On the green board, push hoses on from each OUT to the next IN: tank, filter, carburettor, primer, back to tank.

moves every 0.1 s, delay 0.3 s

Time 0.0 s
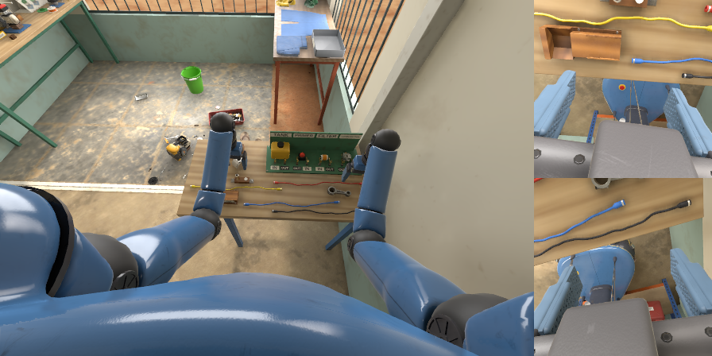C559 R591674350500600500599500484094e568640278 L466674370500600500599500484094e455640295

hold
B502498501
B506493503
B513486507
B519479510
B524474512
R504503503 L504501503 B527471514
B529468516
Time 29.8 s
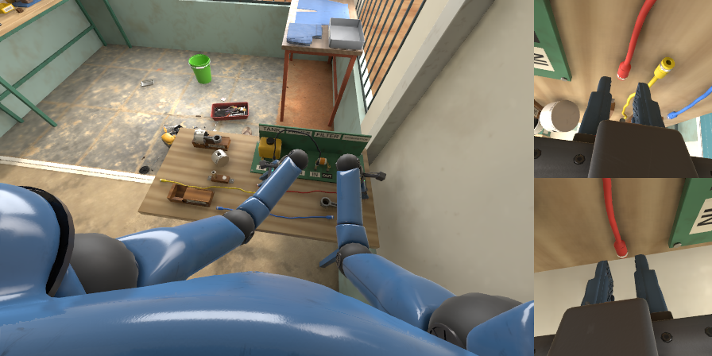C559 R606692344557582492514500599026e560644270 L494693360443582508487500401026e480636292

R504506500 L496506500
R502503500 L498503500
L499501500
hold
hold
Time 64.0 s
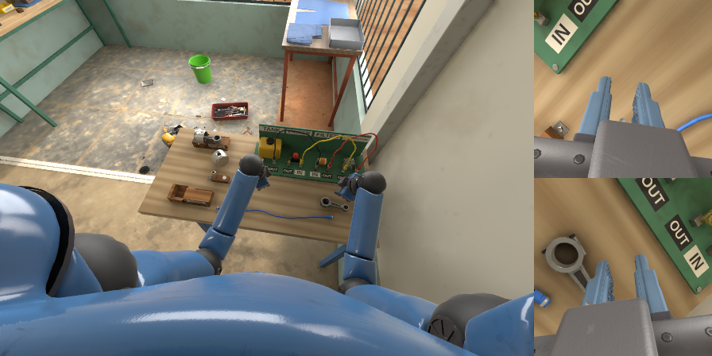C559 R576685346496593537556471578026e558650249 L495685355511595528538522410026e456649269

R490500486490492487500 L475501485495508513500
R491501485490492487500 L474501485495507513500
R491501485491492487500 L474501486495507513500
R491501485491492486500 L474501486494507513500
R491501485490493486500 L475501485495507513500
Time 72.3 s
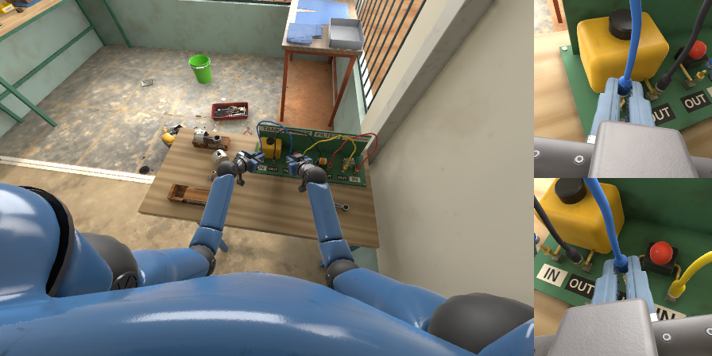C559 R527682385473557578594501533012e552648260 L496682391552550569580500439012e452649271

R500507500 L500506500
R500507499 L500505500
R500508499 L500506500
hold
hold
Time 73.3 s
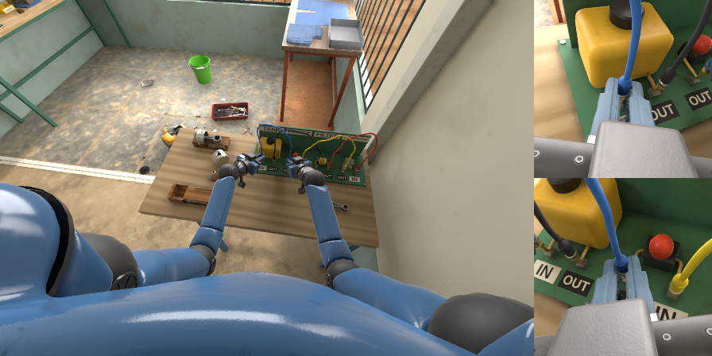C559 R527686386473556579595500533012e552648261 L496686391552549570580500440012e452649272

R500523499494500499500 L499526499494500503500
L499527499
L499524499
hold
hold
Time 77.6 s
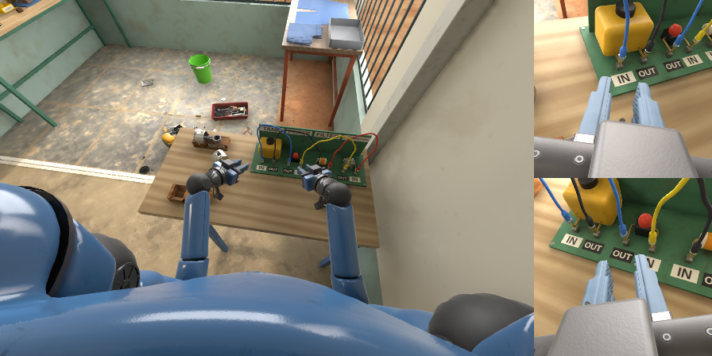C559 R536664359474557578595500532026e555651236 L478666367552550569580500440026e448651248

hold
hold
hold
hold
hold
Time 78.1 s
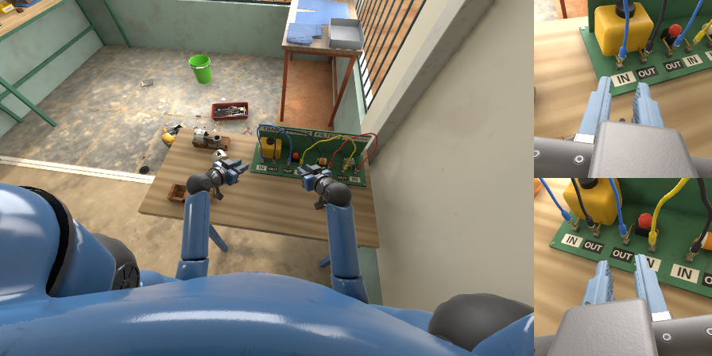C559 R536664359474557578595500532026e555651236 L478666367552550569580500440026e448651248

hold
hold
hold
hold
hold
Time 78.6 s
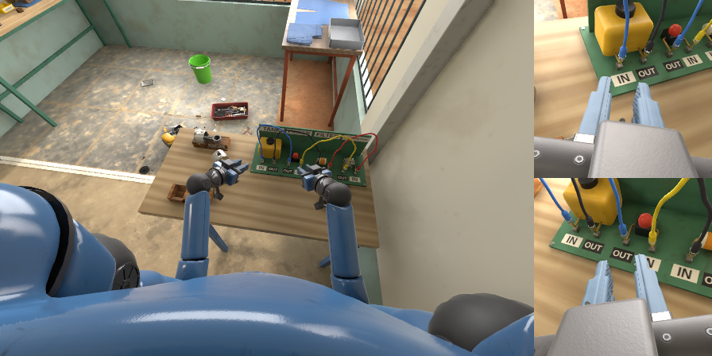C559 R536664359473557578595500532026e555651236 L478666367552550569580500440026e448651248

done
